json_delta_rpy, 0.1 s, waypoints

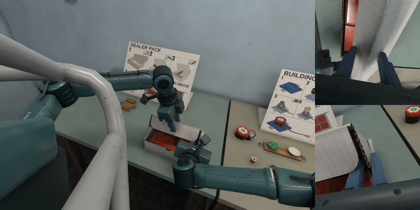R 519 -98 874, 92 -4 -39, -6 -100 -5, 14. L 520 -4 932, 14 -25 -96, 99 0 15, 39. Base. Camera 75 -97 1387, 72 27 -63, 38 -92 4

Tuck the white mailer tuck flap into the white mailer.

{"right": {"position": {"x": -40.8, "y": -6.0, "z": 10.0}, "rotation": {"roll": -0.4, "pitch": 6.4, "yaw": 2.0}}, "left": {"position": {"x": -1.2, "y": 0.4, "z": 0.1}, "rotation": {"roll": -0.2, "pitch": 0.3, "yaw": -0.8}, "grip": 0.34}, "base": {"forward": 0.1, "left": 0.2, "turn_left": 0.0}}
